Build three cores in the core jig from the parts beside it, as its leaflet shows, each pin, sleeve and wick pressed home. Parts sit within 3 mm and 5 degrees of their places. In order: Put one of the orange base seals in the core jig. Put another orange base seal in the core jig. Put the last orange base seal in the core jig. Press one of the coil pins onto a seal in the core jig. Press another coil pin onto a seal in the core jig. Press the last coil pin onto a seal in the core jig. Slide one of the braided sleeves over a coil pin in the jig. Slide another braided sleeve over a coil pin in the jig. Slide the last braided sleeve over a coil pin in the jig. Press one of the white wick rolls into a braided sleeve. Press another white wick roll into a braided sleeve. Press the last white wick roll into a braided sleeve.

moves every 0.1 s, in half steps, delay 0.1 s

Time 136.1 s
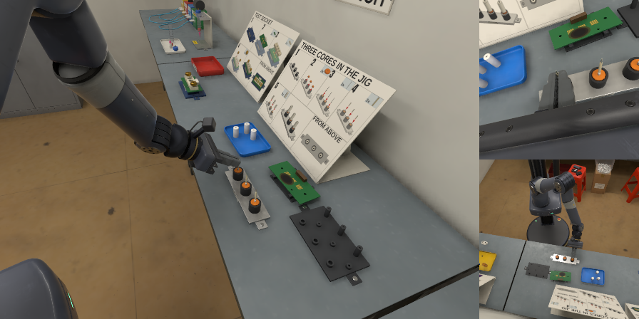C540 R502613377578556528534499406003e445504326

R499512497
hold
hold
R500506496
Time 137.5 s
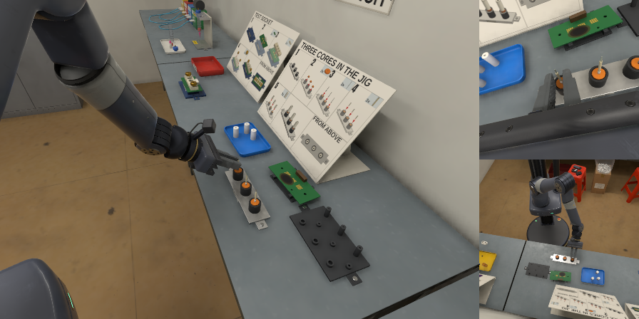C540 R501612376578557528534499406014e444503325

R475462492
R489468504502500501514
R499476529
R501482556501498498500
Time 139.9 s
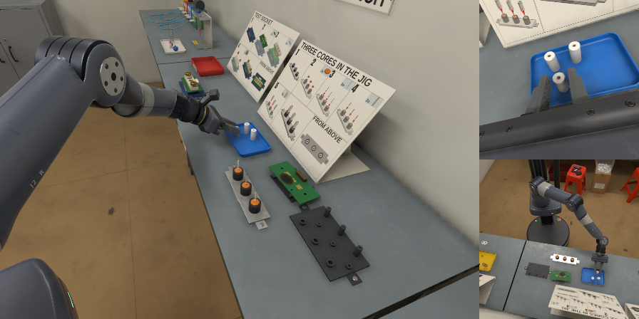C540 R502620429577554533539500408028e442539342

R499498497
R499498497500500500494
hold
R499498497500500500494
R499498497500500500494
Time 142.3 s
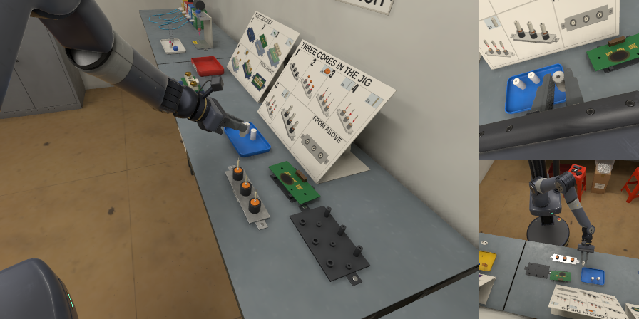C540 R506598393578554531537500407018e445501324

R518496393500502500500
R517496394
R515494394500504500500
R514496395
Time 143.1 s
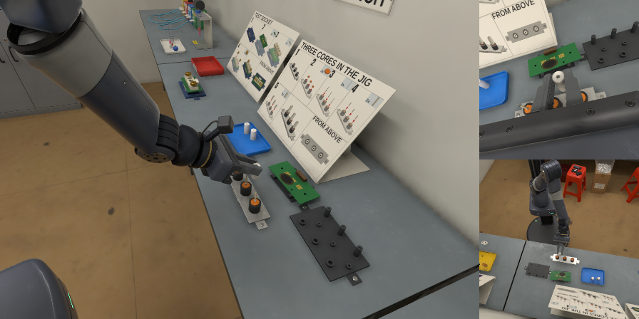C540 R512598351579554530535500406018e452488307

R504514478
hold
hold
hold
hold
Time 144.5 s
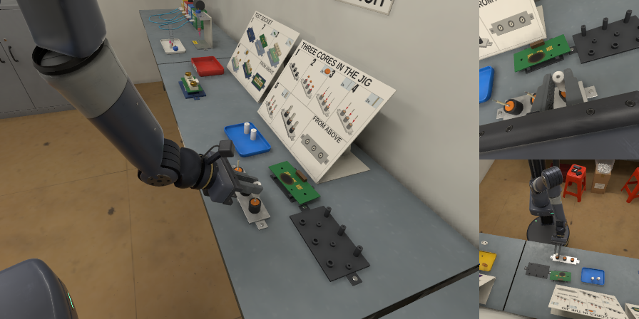C540 R513608349579554529534500406018e456495314

R499526497
R499520497
R499514497
R499512497
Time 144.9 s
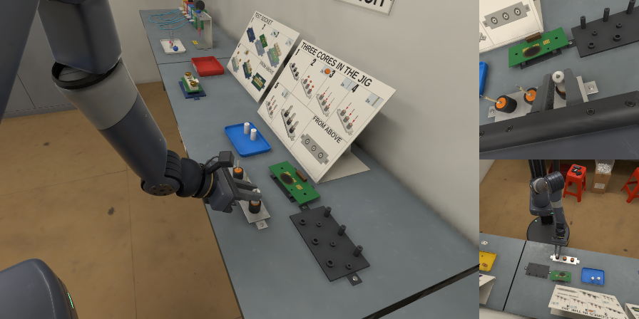C540 R513612349579553529534500406018e457499316

hold
hold
R501506498
R501502498498500504515
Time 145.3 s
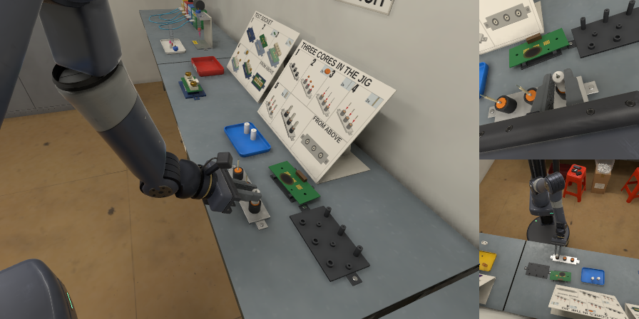C540 R513612349580553529534500406018e457499316

R499500497498500504510
hold
hold
hold
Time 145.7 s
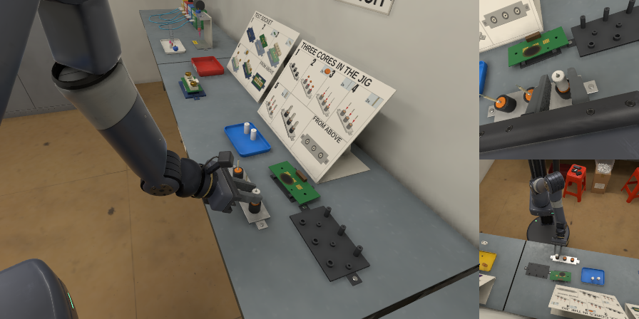C540 R513612348579554528534500406028e457498316

hold
R484482492
R470466487
R477464493
R488470505
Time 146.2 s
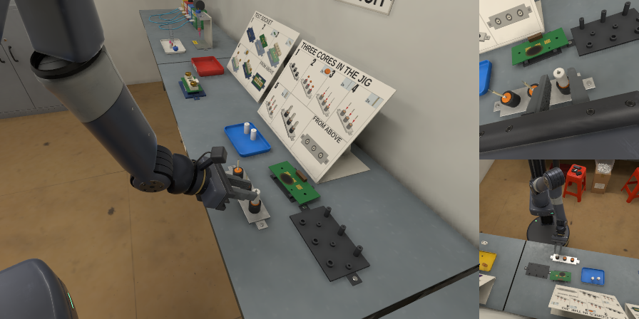C540 R509607347579554529534500406028e453493313

R499480533
R505486561
R506492581
R506496595
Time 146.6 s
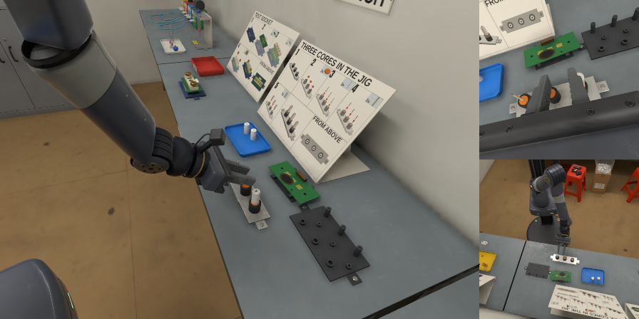C540 R509604360579554528534500406028e450494315

R507498597
R506498599501502498500
R506498599
R506498599
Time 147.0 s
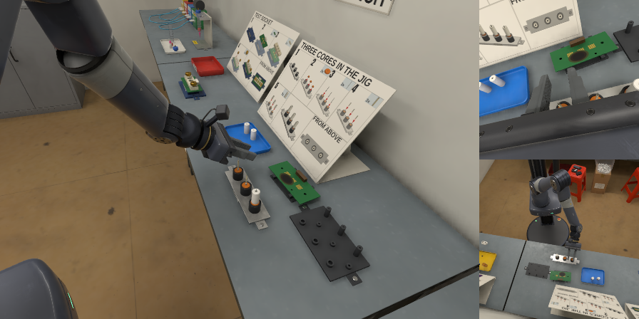C540 R511604382580554528533499406028e448502323

R506498599
R507498597
R508498596
R507500597
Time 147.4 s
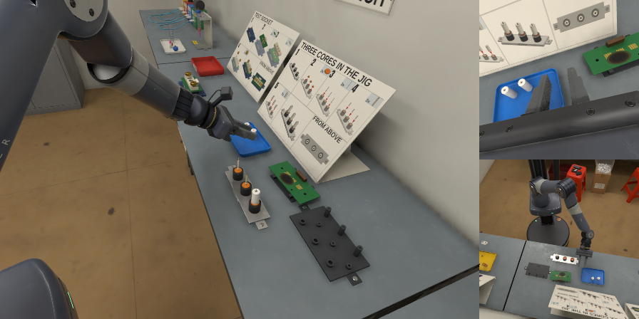C540 R513604405580553528533499406028e447513331

R505506592
R505512579
R504522555
R503530530
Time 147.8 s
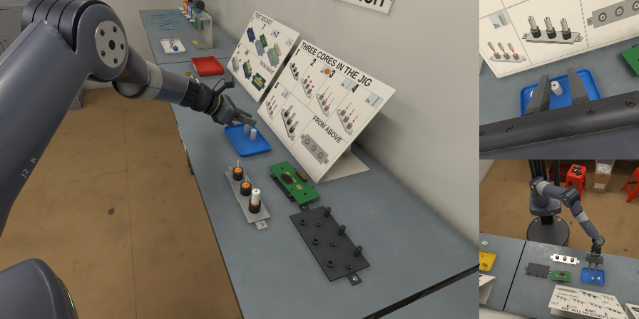C540 R514607422580553528533499406028e447529338

R502520510
R500504500502502501500
hold
R499498497500500500500
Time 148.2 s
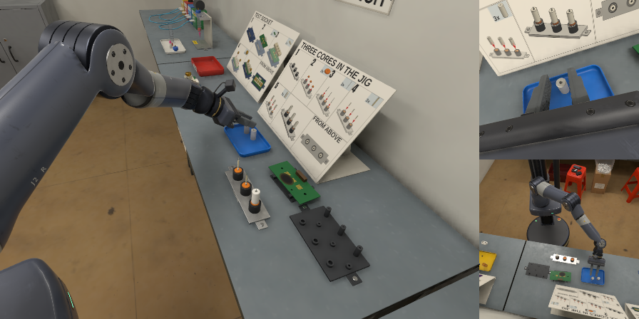C540 R514610424580553528533500405028e447533339

hold
hold
R510520503
R516540508
R513546504499500502500
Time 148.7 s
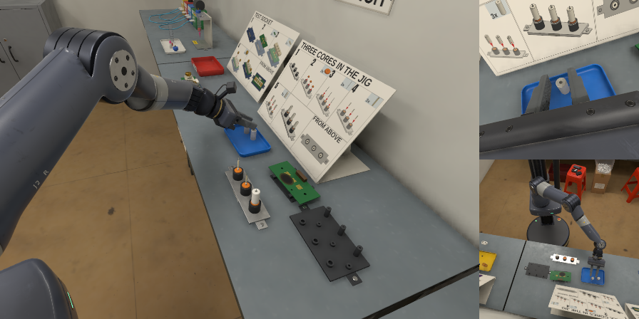C540 R516615425580554527533500405028e448539340

R504534502
R501520498
hold
hold
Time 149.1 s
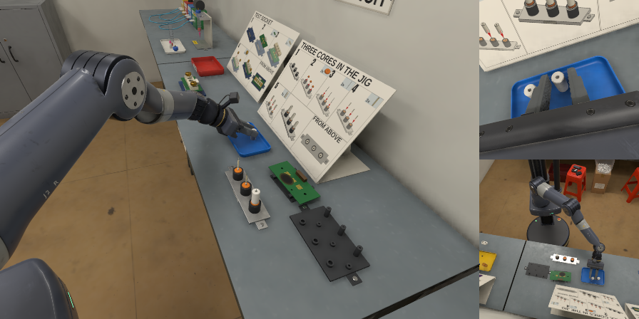C540 R517620426579554527533500405028e449543341

hold
R499496497500500500494
hold
hold
R499498497500500500494
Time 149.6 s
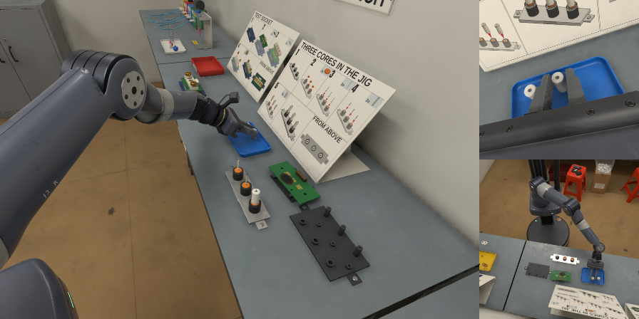C540 R516620426579554527533500405022e449543341

hold
R499498497500500500494
hold
R499498497500500500494
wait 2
R499474497
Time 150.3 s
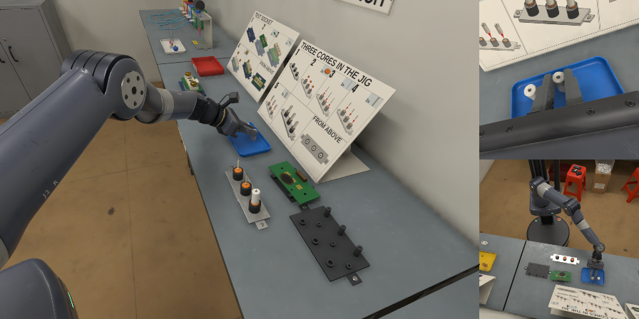C540 R516620426580554527533499405017e449543341

R499448497
R499428497
R499426493
R496430471
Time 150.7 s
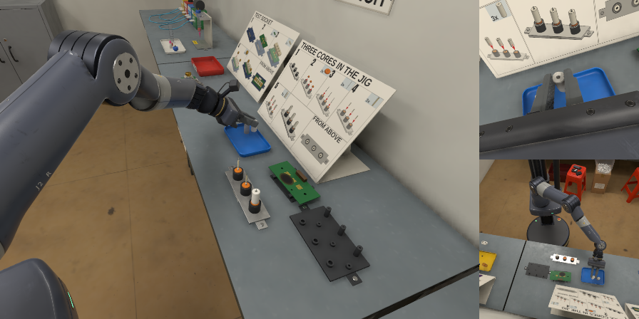C540 R516607425579554527533499406017e448533339

R494446445
R492466422
R490482408500500500500
R489490401
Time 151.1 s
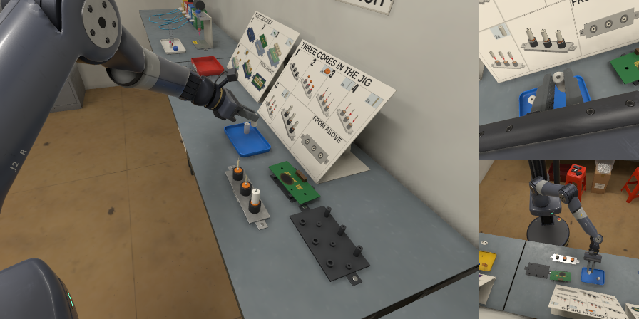C540 R514599410579554528533500406017e448514331

R489494401500500500500
R487494400
R487494402500500500500
R487494400
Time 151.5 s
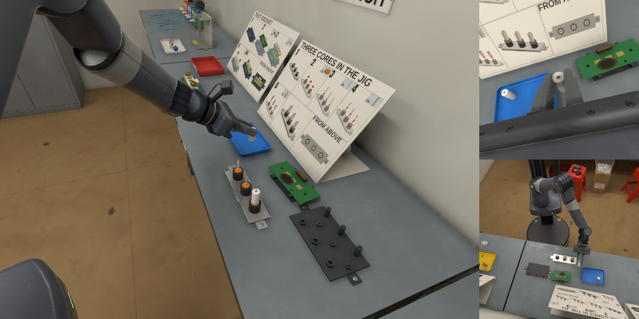C540 R511598388579554528534500406017e447500322

R489496401500500500500
R488498407
R490502417500500500500
R494510436
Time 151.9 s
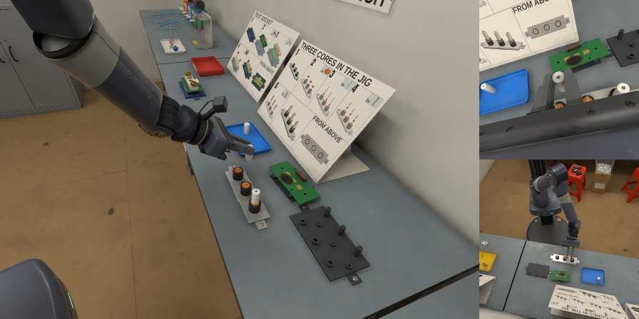C540 R509597368579554529534500406017e447492314

R496518458
R499512479
hold
R499500497
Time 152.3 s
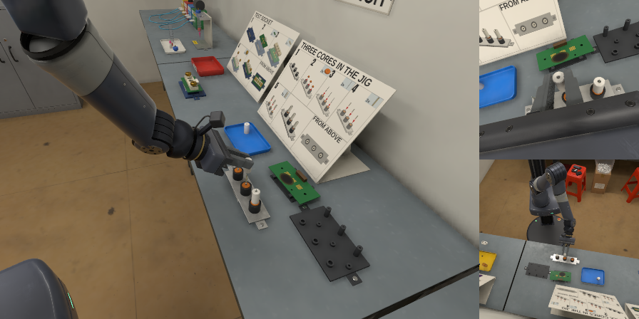C540 R508600363579554528534500406017e448492314

hold
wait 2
R501502498
R501506498
R501510498
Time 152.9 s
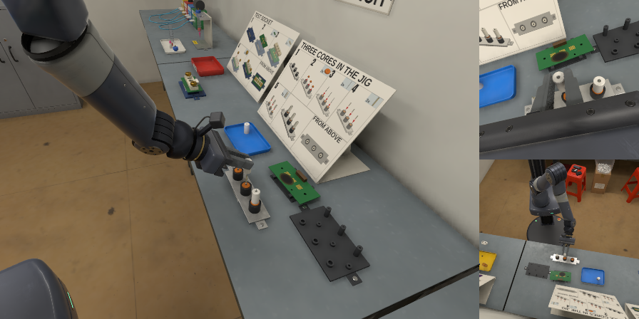C540 R508601363579554528534500406017e448492314

R501512498
R501518498
R501524498
R499530497
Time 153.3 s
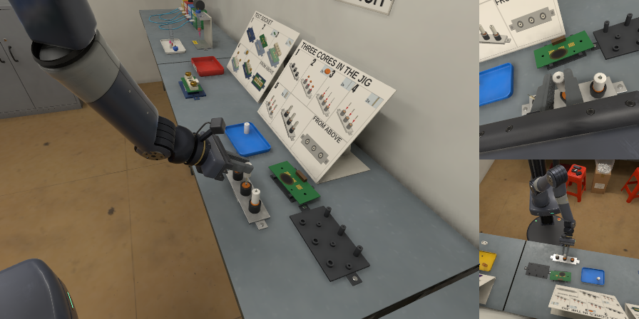C540 R508605363579554528534500406017e449496317

R499528497
R499528497
R499526497
R499520497
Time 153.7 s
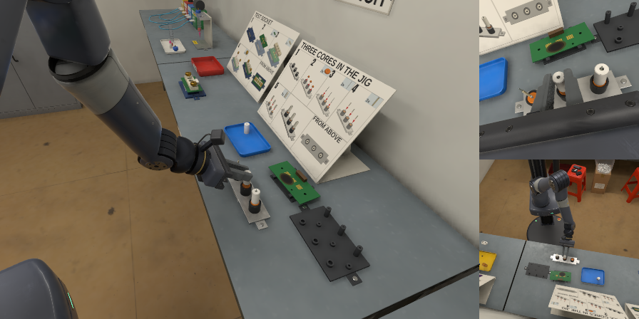C540 R508612363579554528534500406017e451500321

R499514497
hold
R501514498499498502500
hold
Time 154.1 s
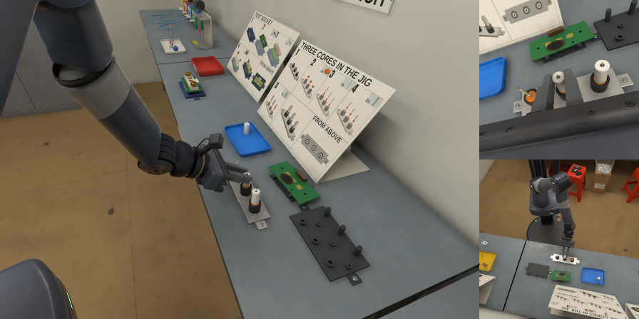C540 R508612363580552529534500406017e451502322

hold
R501506498
R501502498498500504515
R501500498498500504511
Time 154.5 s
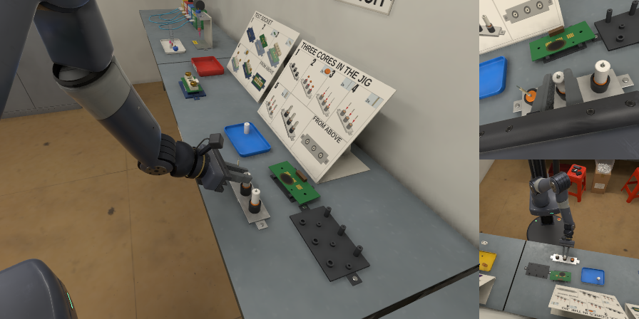C540 R508612363580553529535499406022e451501321

hold
hold
hold
hold
R482480491
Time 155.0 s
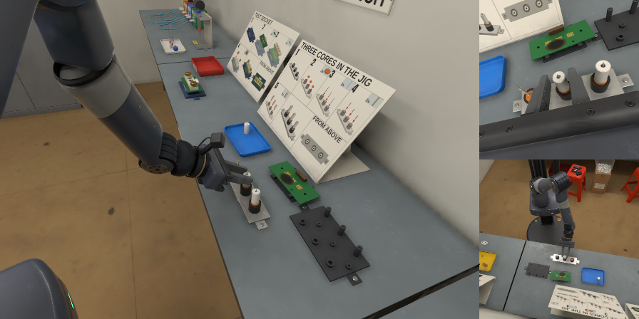C540 R508612363579554529535499406028e451501321

R469464487
R474462494
R491472509
R502480541
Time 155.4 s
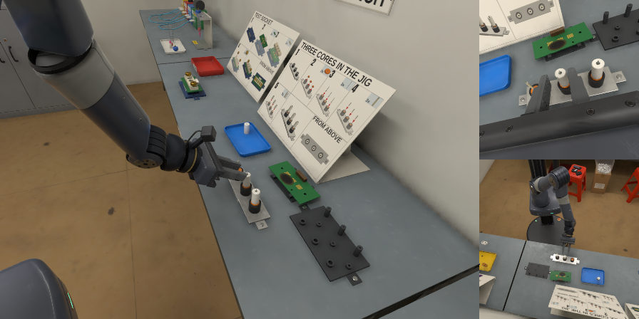C540 R504606362579554529535499406028e447495318

R506486572
R505494592500498500500
R507498602
R507498606502498501500
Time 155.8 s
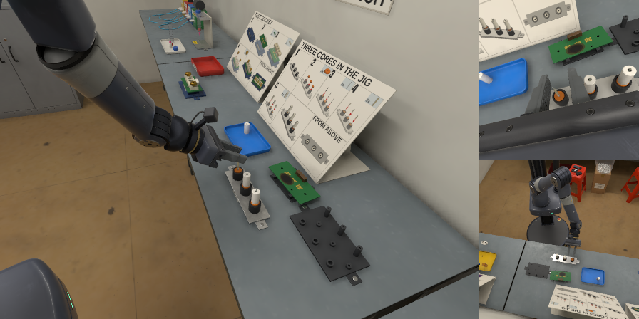C540 R505604379579554529535499406028e445501323

R508498605502496501500
R509498603
R507498606501496498500
R506498604
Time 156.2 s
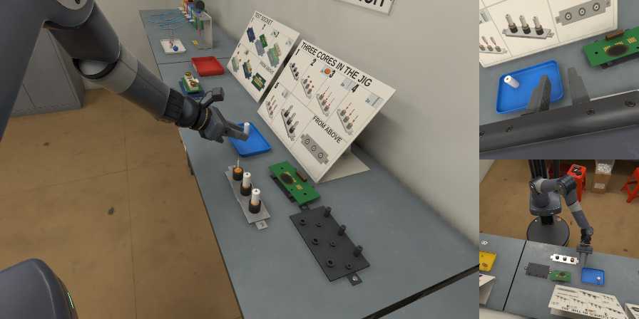C540 R507604403578554531537500407028e445512331

R507500602
R506506599
R505514588500496500500
R504526560
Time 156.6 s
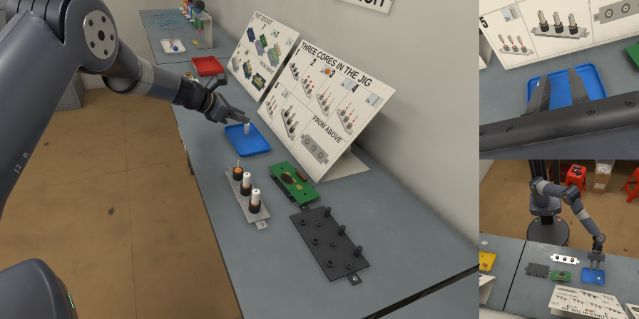C540 R508605426578554532538499407028e445531339

R503530530503498499500
R501520512
hold
hold
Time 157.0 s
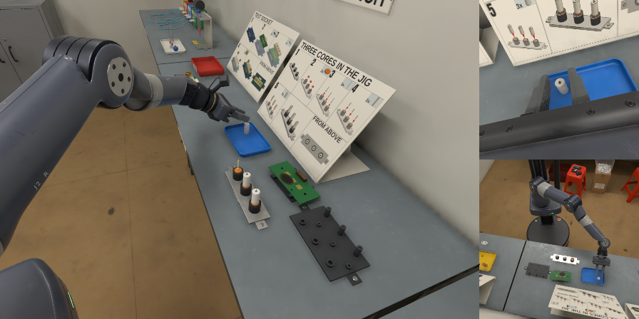C540 R509610433578553533539500408028e445539341

hold
R509520504
R514540512499500502500
R512546508
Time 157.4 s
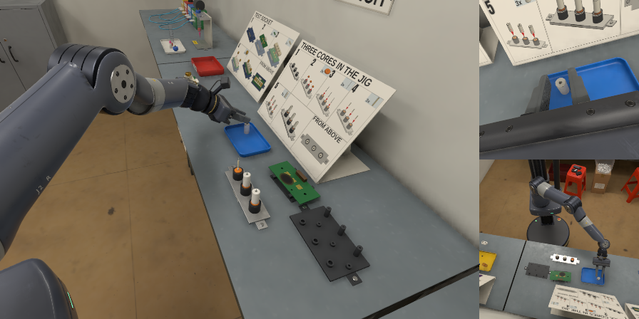C540 R511615435578554533539500408028e446545342

R504532502
R501518498
hold
R499498497
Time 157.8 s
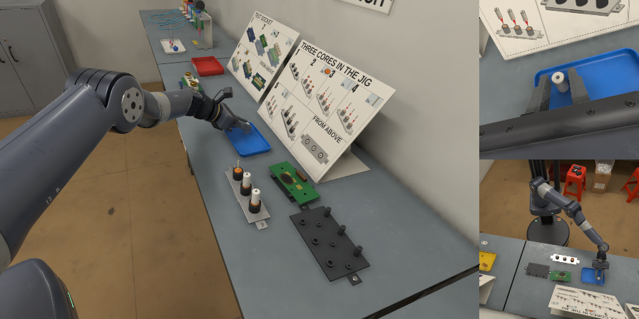C540 R511620435578554533539500408028e446551343

R499498497500500500494
hold
R499498497500500500494
hold
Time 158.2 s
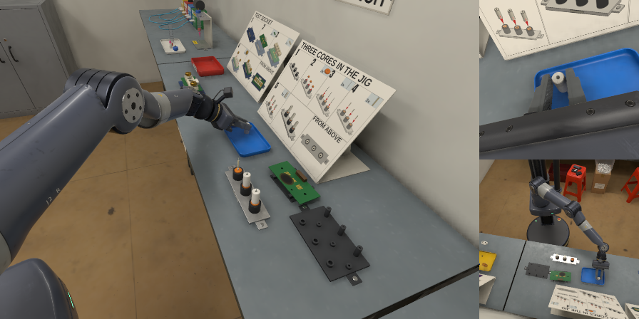C540 R511620435578554533539500408018e446551343

R499498497500500500494
hold
R499498497500500500494
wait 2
R499472497
